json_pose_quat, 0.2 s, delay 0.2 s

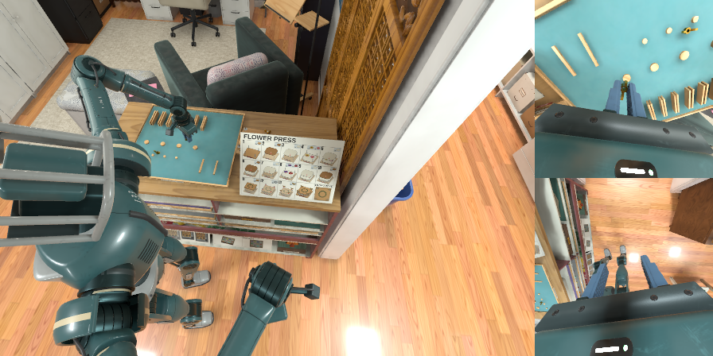R 421 -245 1243, 0 0 -100, -1 -100 0, 58. L 211 526 993, -5 7 -100, -59 81 9, 12. Base. Camera 388 -328 1952, 12 51 -85, 98 -21 1
{"right": {"position": [0.421, -0.245, 1.243], "rotation": [0.002, -1.000, 0.006, -0.002], "gripper": 0.058}, "left": {"position": [0.211, 0.526, 0.993], "rotation": [0.015, 0.309, -0.950, -0.042], "gripper": 0.012}, "base": [0.000, 0.000, 0.000]}

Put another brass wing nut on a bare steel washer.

{"left": {"position": [0.285, 0.547, 1.003], "rotation": [0.006, 0.521, -0.852, -0.046], "gripper": 0.009}}
